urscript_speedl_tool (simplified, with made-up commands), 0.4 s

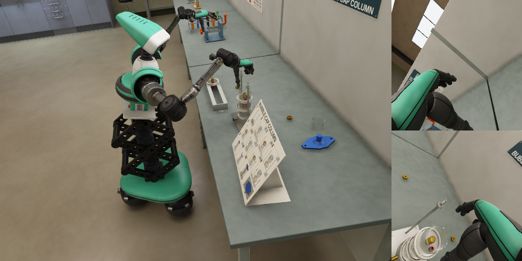R 177 672 1352, 22 97 7, 64 -20 74, 96, tips 14 -10 123, 24 103 125, 6 103 125, -10 40 66, -21 39 60. L 34 594 2072, 43 84 33, -83 51 -22, 96, tips 15 12 123, 21 -106 124, 4 -106 125, -13 -107 122, -28 -104 102. Base. Camera 1740, -6 58 81, 99 11 0

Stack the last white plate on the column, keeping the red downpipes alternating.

right: speedl(in_tool([0.044, 0.036, -0.082, -0.07, 0.08, -0.69]), a=5)
right: rq_move(0)
right: set_thumb([0.000, 0.000, 0.000])
right: set_index([0.000, 0.000, 0.000])
right: set_middle([0.000, 0.000, 0.000])
right: set_ring([0.000, 0.000, 0.000])
right: set_little([0.000, 0.000, 0.000])
left: speedl(in_tool([0.000, 0.000, 0.000, 0.00, 0.00, 0.00]), a=5)
left: rq_move(0)
left: set_thumb([0.000, 0.000, 0.000])
left: set_index([0.000, 0.000, 0.000])
left: set_middle([0.000, 0.000, 0.000])
left: set_ring([0.000, 0.000, 0.000])
left: set_little([0.000, 0.000, 0.000])
set_base([0.000, 0.000, 0.000])
